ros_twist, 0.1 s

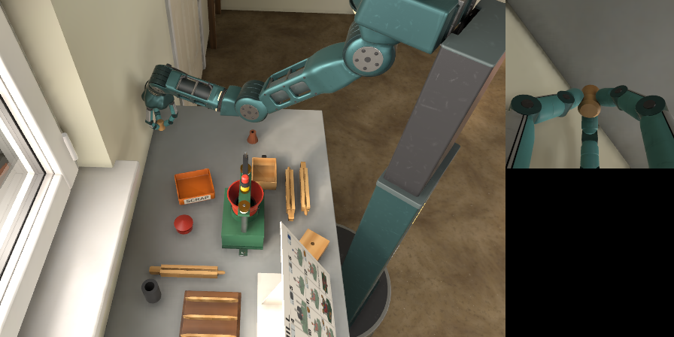R 638 172 75, 6 4 -100, -92 40 -4, 17, tips 0 -17 152, 14 8 151, -15 9 153. Base. Camera -189 758 1042, 38 -50 -78, -78 -63 3

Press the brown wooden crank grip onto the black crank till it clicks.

twist: {linear: {x: -0.001, y: -0.001, z: 0.054}, angular: {x: 0.00, y: 0.00, z: 0.00}}
gripper: {position: 0.002}
thumb: {thumb_x: 0.000, thumb_y: 0.000, thumb_z: 0.000}
index: {index_x: 0.000, index_y: 0.000, index_z: 0.000}
middle: {middle_x: 0.000, middle_y: 0.000, middle_z: 0.000}
cmd_vel: {linear: {x: 0.000, y: 0.000}, angular: {z: 0.00}}
